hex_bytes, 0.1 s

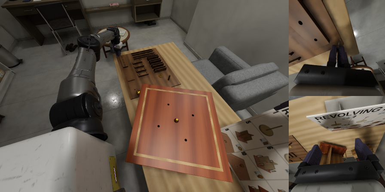R 440 275 87, 0 100 0, 32 0 -95, 94. L -230 555 792, 0 100 0, -95 0 31, 8. Base. Head 71 58. Camera 575, 0 85 53, 100 0 0

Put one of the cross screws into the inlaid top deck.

8008008008008008000008097FB74C7F0823839FFF800800800800800
